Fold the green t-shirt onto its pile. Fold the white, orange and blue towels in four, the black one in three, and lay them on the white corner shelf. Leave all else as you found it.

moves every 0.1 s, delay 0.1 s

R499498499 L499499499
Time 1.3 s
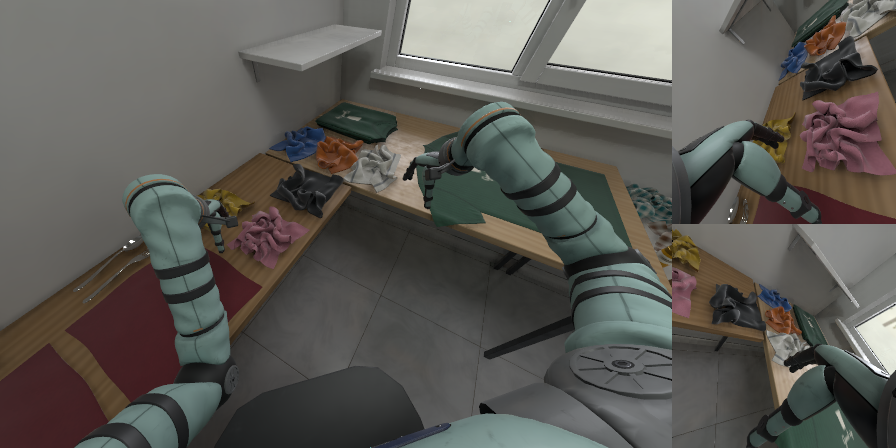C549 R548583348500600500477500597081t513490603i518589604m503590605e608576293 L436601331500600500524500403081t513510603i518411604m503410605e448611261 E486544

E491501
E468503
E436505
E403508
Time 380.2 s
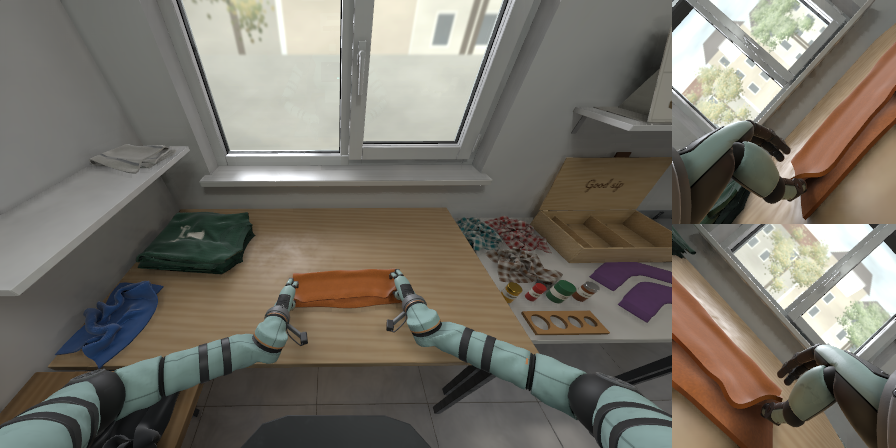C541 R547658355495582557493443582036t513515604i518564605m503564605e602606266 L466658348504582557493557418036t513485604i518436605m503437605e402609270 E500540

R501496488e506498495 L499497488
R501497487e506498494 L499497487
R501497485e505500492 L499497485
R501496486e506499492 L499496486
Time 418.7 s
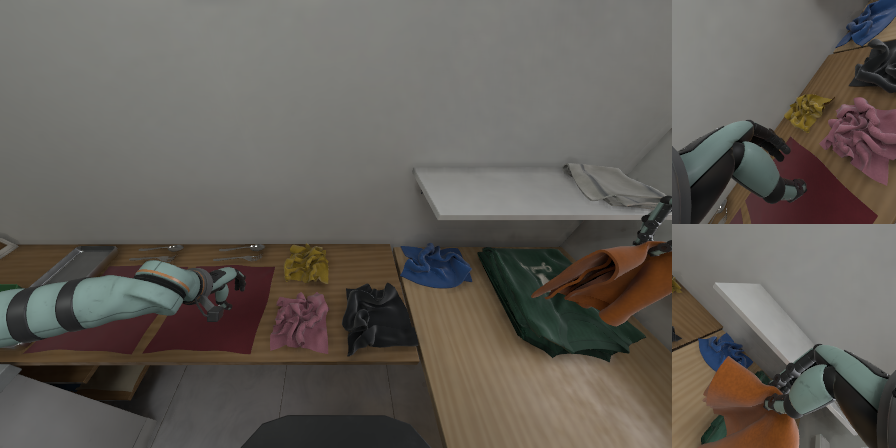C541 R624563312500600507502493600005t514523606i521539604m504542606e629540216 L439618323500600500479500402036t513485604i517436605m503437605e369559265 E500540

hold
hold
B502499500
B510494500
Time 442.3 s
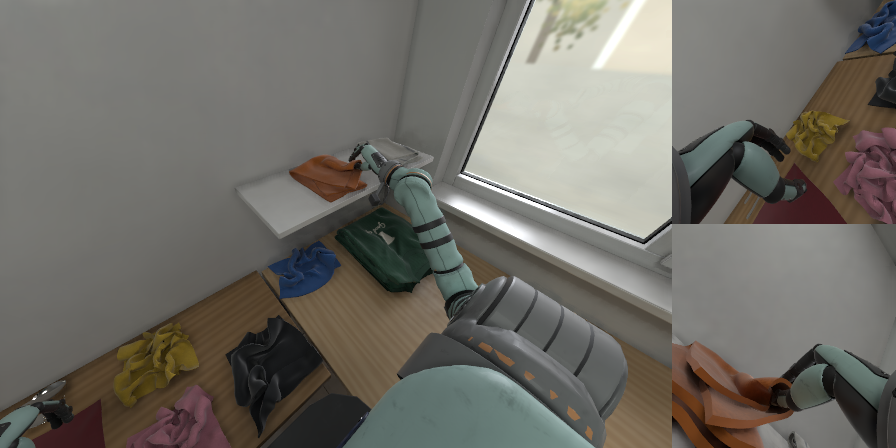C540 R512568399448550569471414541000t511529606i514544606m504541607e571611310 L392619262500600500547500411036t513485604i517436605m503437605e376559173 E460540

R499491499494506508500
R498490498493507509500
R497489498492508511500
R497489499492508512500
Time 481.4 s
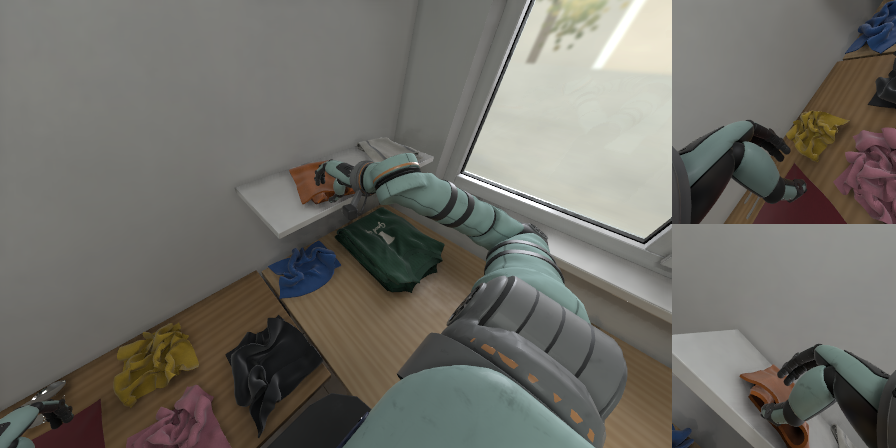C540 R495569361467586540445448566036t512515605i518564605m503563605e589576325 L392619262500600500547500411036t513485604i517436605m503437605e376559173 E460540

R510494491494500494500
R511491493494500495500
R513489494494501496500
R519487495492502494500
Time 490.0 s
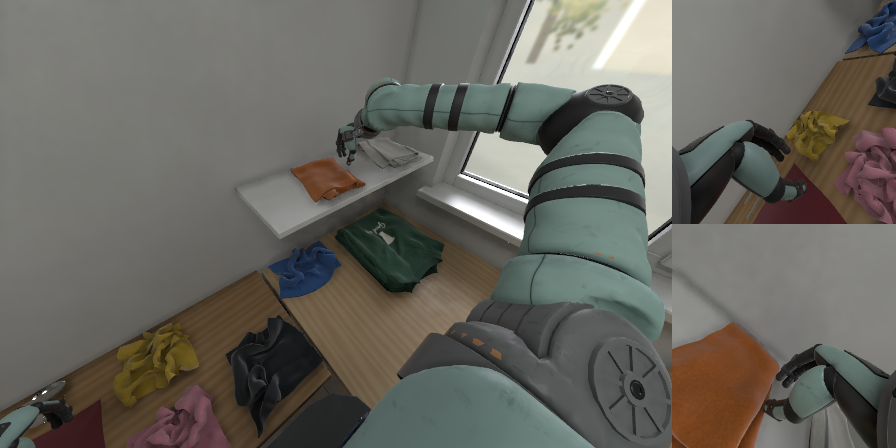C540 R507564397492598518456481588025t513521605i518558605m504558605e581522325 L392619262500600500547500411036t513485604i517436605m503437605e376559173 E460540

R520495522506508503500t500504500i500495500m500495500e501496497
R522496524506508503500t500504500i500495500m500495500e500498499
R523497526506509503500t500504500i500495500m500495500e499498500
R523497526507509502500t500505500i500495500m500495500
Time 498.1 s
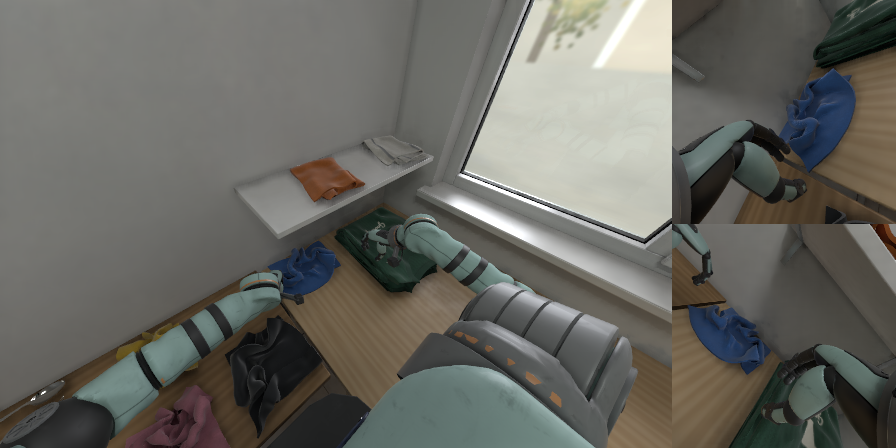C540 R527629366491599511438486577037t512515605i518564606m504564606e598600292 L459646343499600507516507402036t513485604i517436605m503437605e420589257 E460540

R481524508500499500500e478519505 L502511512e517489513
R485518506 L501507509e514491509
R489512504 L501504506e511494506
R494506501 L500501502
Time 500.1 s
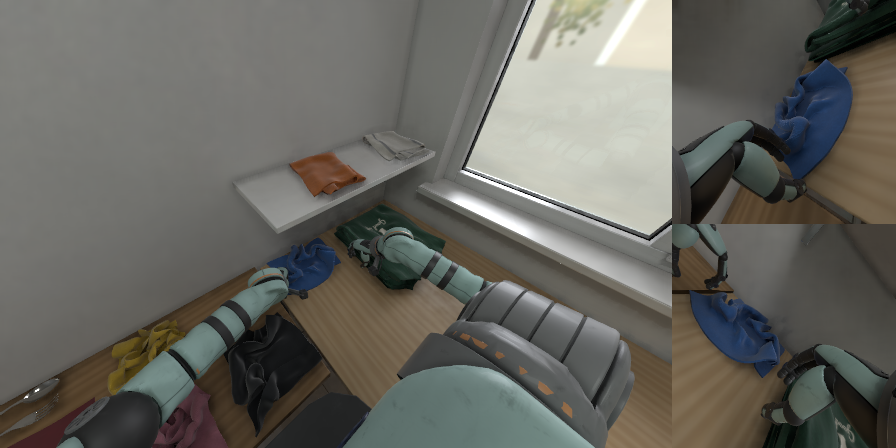C541 R519642369491599511437486576037t512515605i518564606m504564606e591603297 L461652349499600506515506401036t513485604i517436605m503437605e432591258 E460540

R500510499e510496512 L500511499e518537489
Re507490510 Le519522491
L499498498
hold
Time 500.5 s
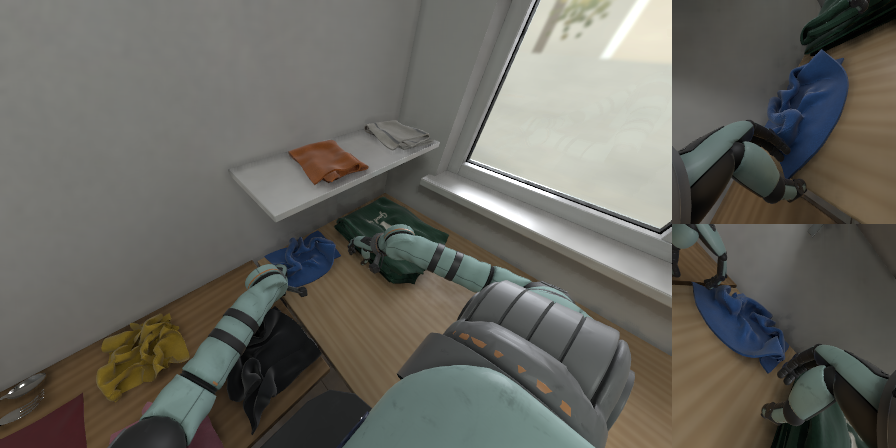C541 R520640368491599511437486576037t512515605i518564606m504564606e597595300 L462650347499600506515506401036t513485604i517436605m503437605e441602252 E460540

hold
hold
L501500505500502497500
L502502511500504495500e498482514
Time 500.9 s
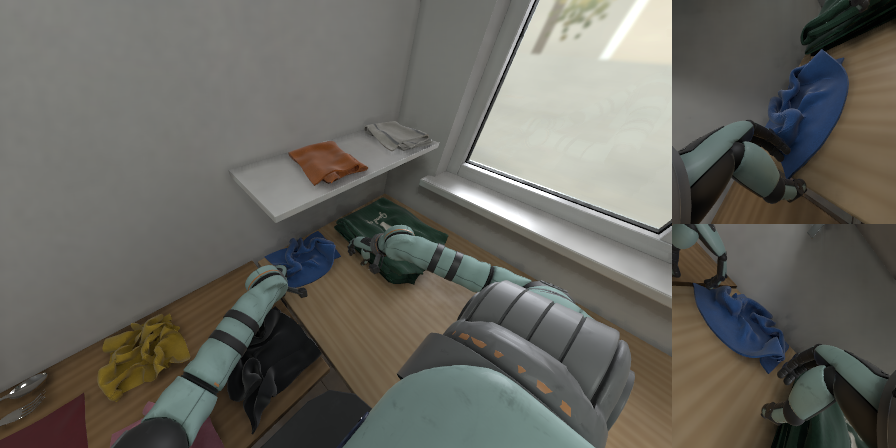C541 R520640368491599511437486576037t512515605i518564606m504564606e597595301 L462651348500600507514507401036t513485604i517436605m503437605e441602252 E460540

L502502513500504494500e498477517
L500501512500504495500e502478516
L500499506e503486510
L499498501501501499500
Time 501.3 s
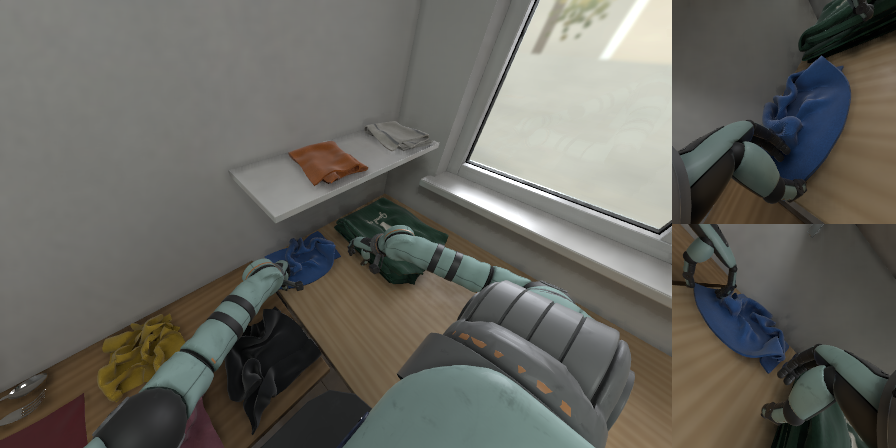C541 R520641368491599511437486576037t512515605i518564606m504564606e597595301 L463652354507600506509505401036t513485604i517436605m503437605e441593258 E460540

hold
hold
L500498498
hold
hold
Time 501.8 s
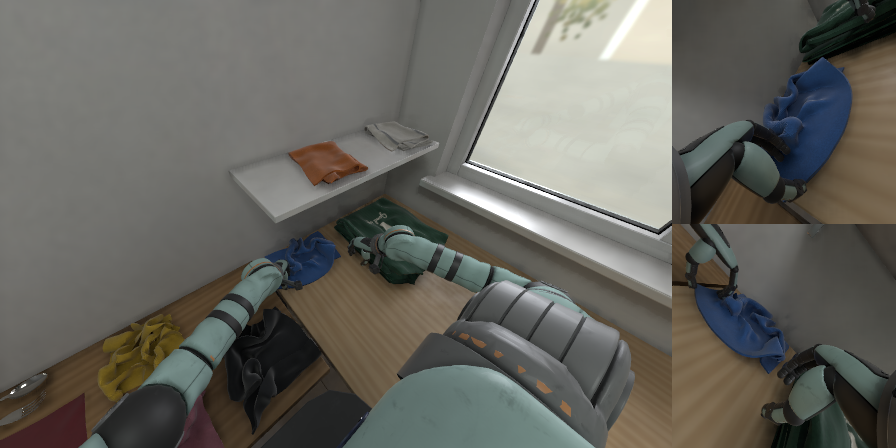C541 R520641368491599511437486576037t512515605i518564606m504564606e597595301 L463652354508599506508506401036t513485604i517436605m503437605e441593259 E460540

Le495491505
Le491486508
Le493486508
Le495485508
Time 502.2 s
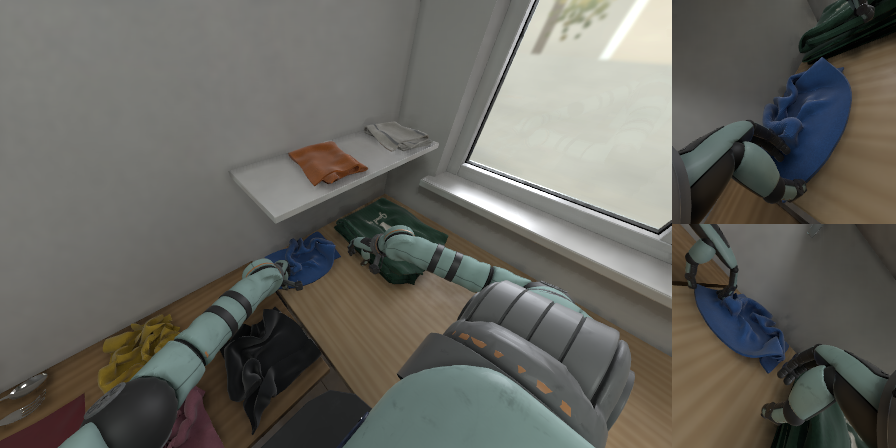C541 R520641368491599511437486576037t512515605i518564606m504564606e597595301 L463652354507600507508506401036t513485604i517436605m503437605e438590260 E460540

Le496484508
L500500498
L501503499e508495504
L501505500e512497504
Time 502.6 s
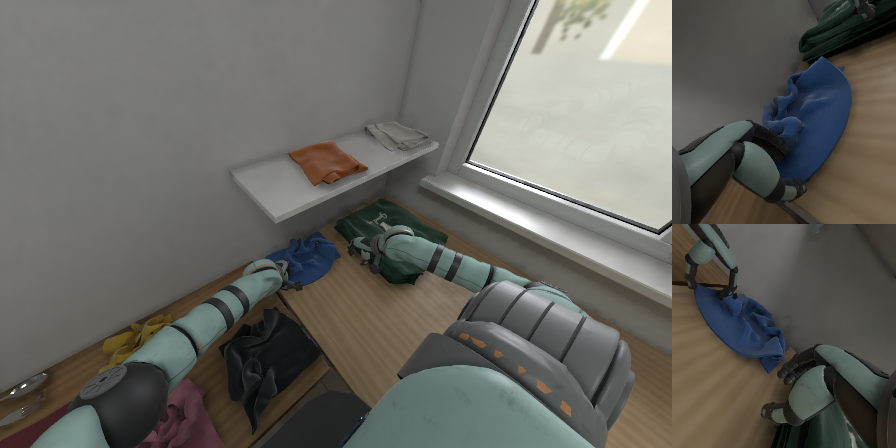C541 R520641368491599511437486576037t512515605i518564606m504564606e597595301 L463653354508599506508506401036t513485604i517436605m503437605e437584263 E460540

L500505499e512501501
L500503498e509502500
Le505501500
L500500497
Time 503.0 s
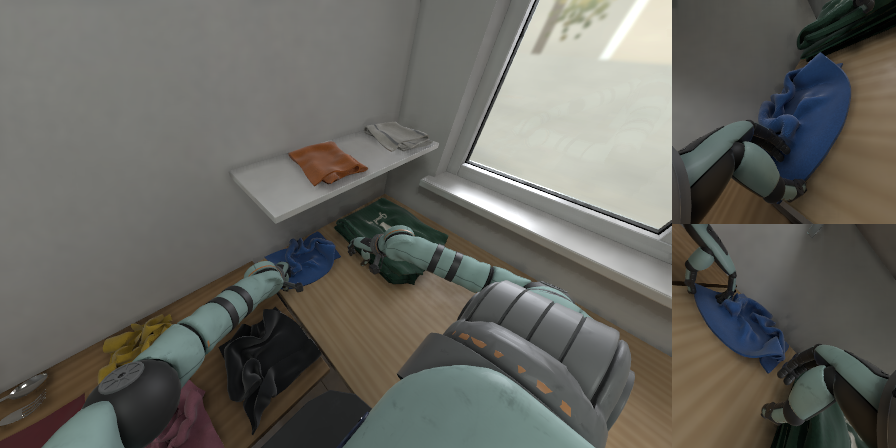C541 R520641368491599511437486576037t512515605i518564606m504564606e597595301 L463655355508599507508506401036t513485604i517436605m503437605e440584264 E460540

Lt500500501i500500501
L500500498i500499501
L500500497t500495500i500504500m500505500
L500500496i500506500
L500500495t500495500
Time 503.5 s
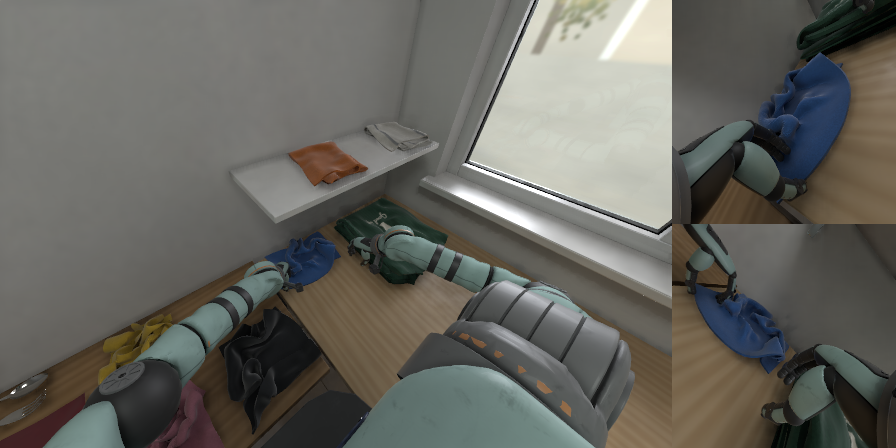C541 R520641368491599511437486576037t512515605i518564606m504564606e597595301 L463655355508599507508506401035t513484605i517437606m503437605e440584264 E460540

L500500495t500496500i500505500m500504500
L500500495t500496500i500506500m500504500
L500500495t500496500i500506500m500504501
L500500495t499496500i500506500m500504501
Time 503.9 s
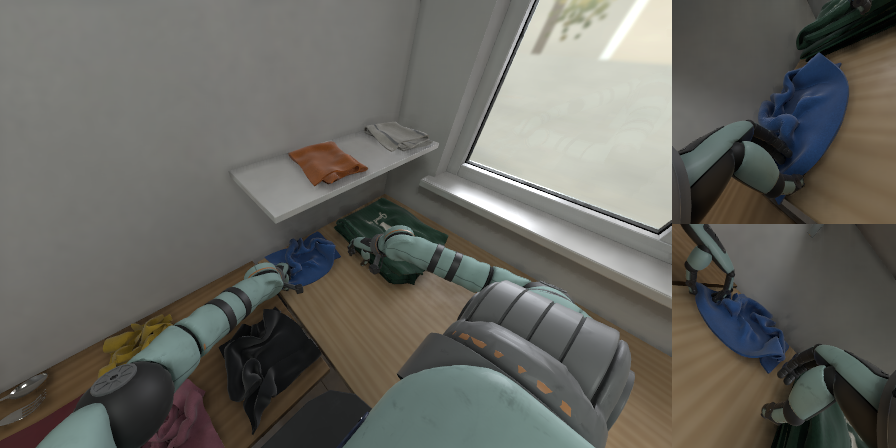C541 R520641368491599511437486576037t512515605i518564606m504564606e597595301 L463655354508599507508506401024t513479605i517443606m503442605e438584263 E460540

L500500494t499496500i500507499m500505500
L500501494t500496500i500507500m500505500
L500501495t500495500i500506500m500505500
L500500495t500495500i500506500m500505500
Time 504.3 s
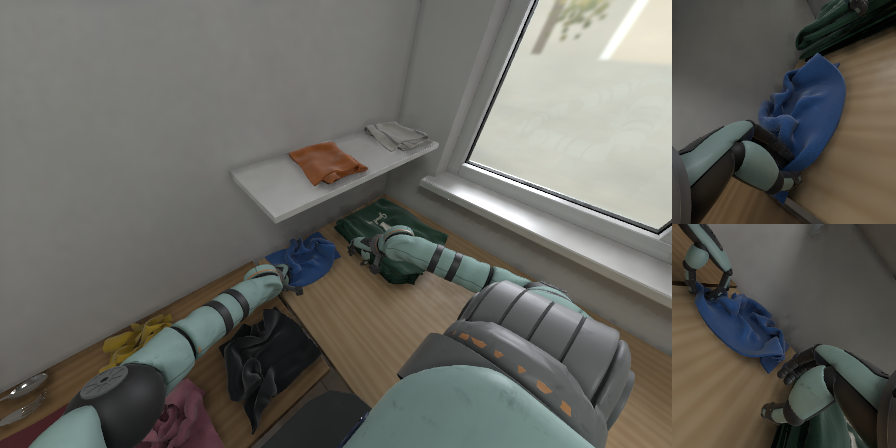C541 R520641368491599511437486576037t512515605i518564606m504564606e597595301 L463655353508599507508506401013t513474605i518450606m503447605e436585263 E460540

L500501495t500495500i500508499m500505500
L500501495t500495500i500508499m500505500
L500501494t500494499m500505500
Lt500492499i500503499m500505500
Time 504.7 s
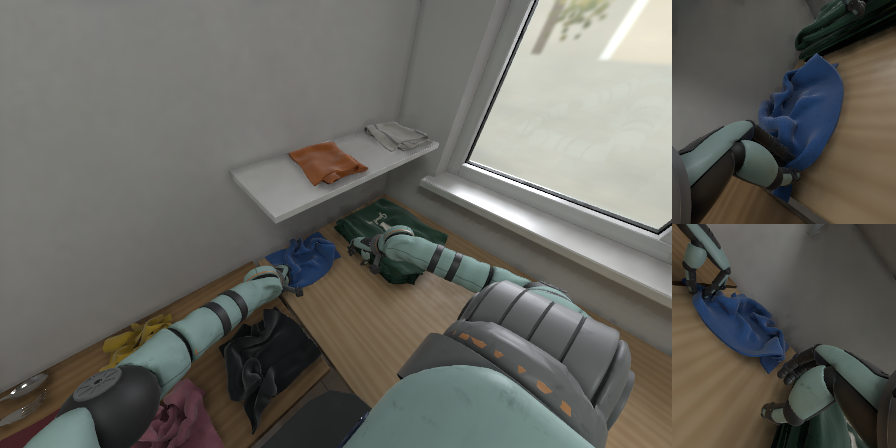C541 R520641368491599511437486576037t512515605i518564606m504564606e597595301 L463655352508599507508506401005t513471605i518454606m503452605e434585262 E460540

Lt500492498i499506498m500502499
Lt501484495i499511496m501504498
Lt502478491i498516493m501506497
Lt502477491i498516493m501506497
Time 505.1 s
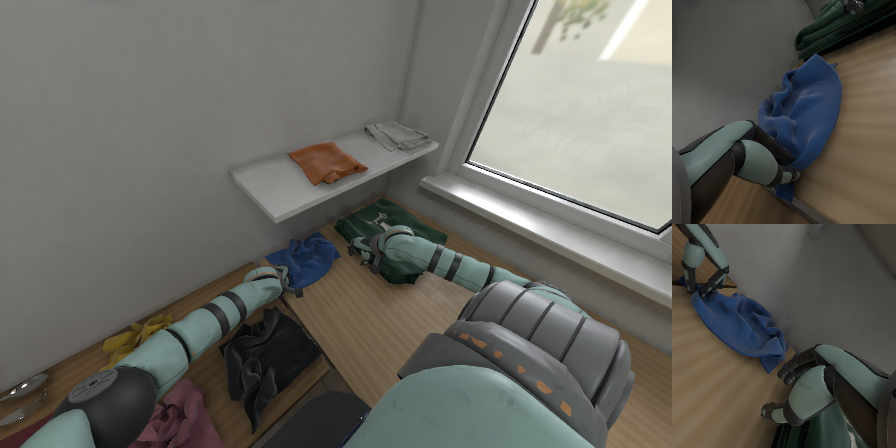C541 R520641368491599511437486576037t512515605i518564606m504564606e597595301 L463655351508599507508506401003t513470606i518456606m503454605e433585262 E460540

Lt501478491m500505498
hold
hold
L500495497499499500500
L500489495499498501500
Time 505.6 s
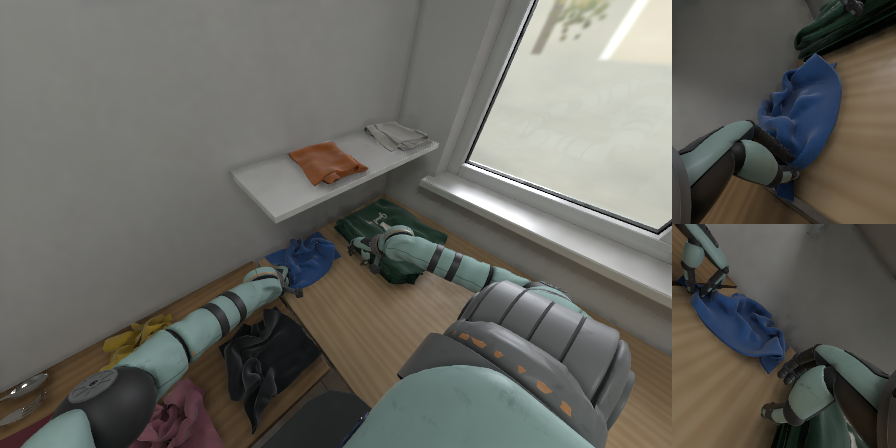C541 R520641368491599511437486576037t512515605i518564606m504564606e597595301 L463655351508599506508506401001t513469605i518456606m503456604e433585262 E460540

L499482493500497502500
L499476491500497503500e483489501
L498475488500495503500e483485502
L497477485499493503500e485487501
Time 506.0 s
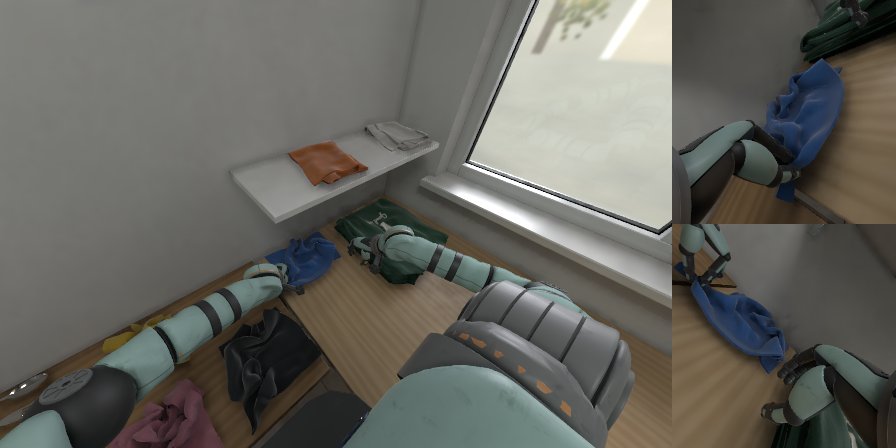C541 R520641368491599511437486576037t512515605i518564606m504564606e597595301 L463648348505600506512505401001t513469605i518456606m503456604e427582262 E460540

L496478484499492503500e487490499
L496479483500492502500e487488500
L495481481499491502500e487488499
L494482480499491502500e488492498
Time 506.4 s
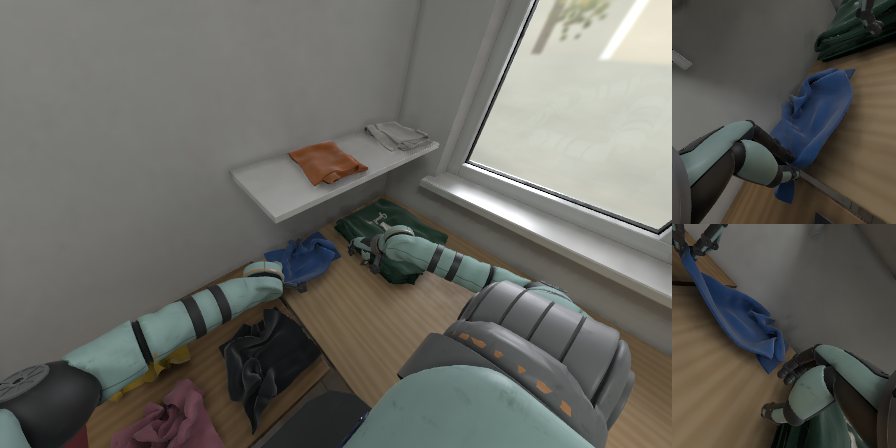C541 R520641368491599511437486576037t512515605i518564606m504564606e597595301 L461639342500600506523506403001t513469605i518456606m503456604e419577261 E460540

L494483479499491501500e488495496
L493485479499491500500e488496495
L494489483500492500500
L496493487500494500500
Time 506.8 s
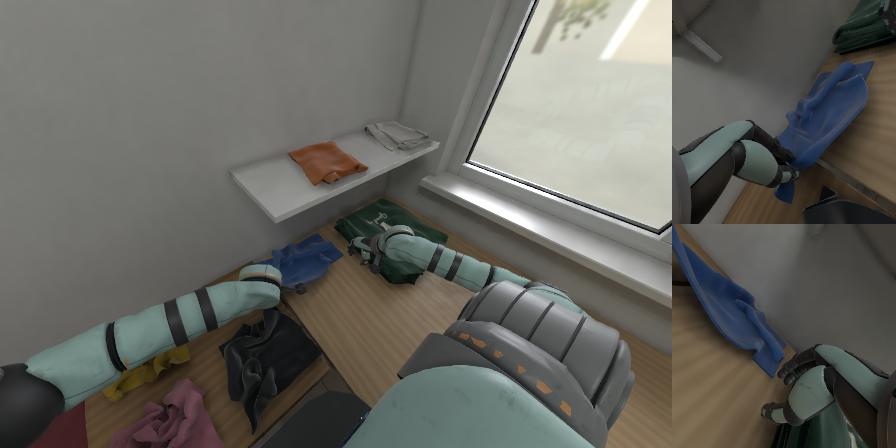C541 R520641368491599511437486576037t512515605i518564606m504564606e597595301 L458632333498600506537506407000t513469605i518456606m503456604e413574259 E460540

L497496492
hold
hold
hold
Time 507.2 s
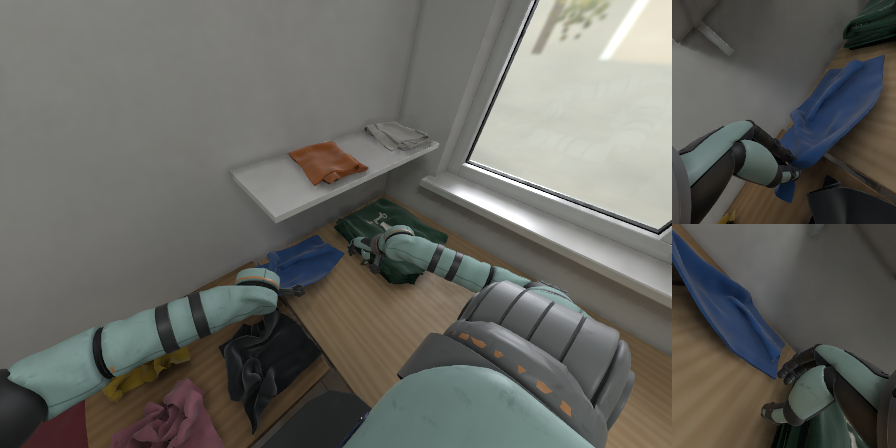C541 R520641368491599511437486576037t512515605i518564606m504564606e597595301 L457631330498600505541506409000t512469605i518456606m503456605e411574258 E460540

hold
hold
hold
L501498498
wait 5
R496499502500498499500t500504500i500495500m500495500
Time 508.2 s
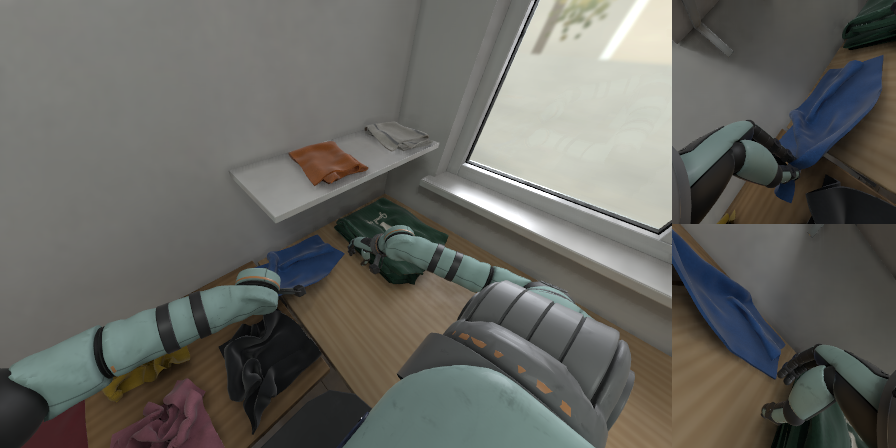C541 R520641368491599511437486576037t512515605i518564606m504564606e597595301 L457631330498600505541506409000t512469605i518456606m503456605e411574259 E460540

R492501505499496499500t501507499i500496499m500498499
R488503508499494499500t500503500i500498500m500498500
R485504511499493498500t500501500i500499500m500498500
R483505512498492498500
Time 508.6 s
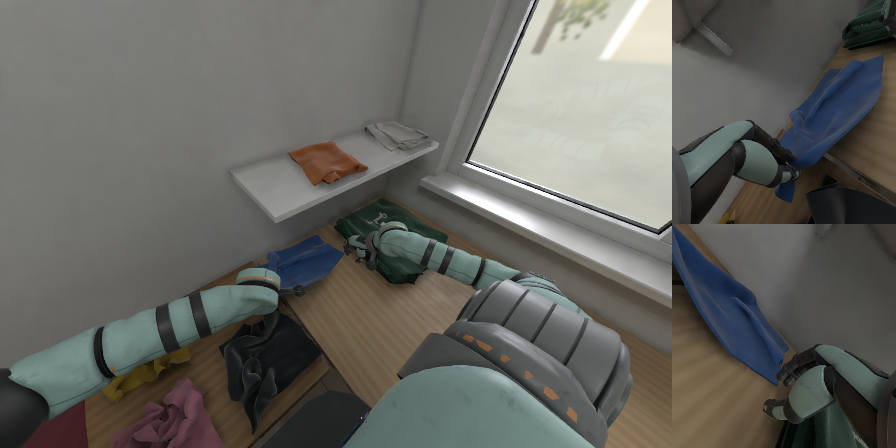C541 R516643371492599509432488572029t513519605i518561605m504561605e595594306 L457631330498600505541506409000t512469605i518456606m503456605e411574259 E460540

R483506512498492498500
R484507510498492498500
R485508509498492498500
R485510508498493497500
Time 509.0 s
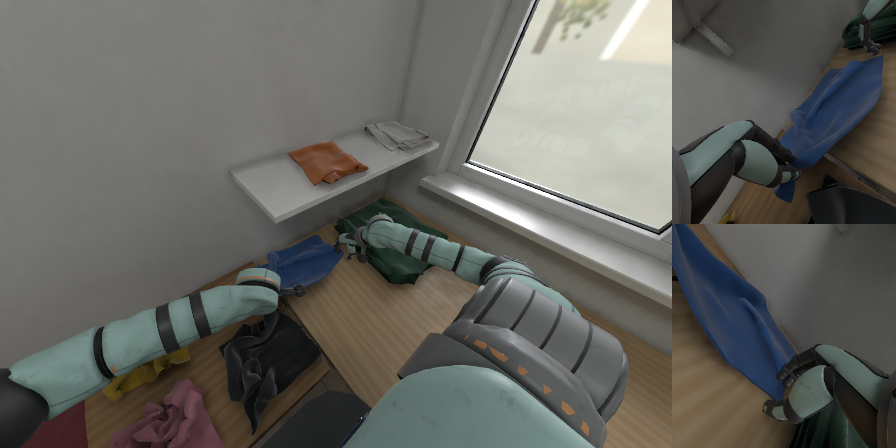C541 R509647377495600504423493563028t513519605i517560605m504559605e587593315 L458631330498600505541506409000t512469605i518456606m503456605e412574258 E460540

R485511507499494497500
R488509506499495498500
R492506503499496499500
R496502500
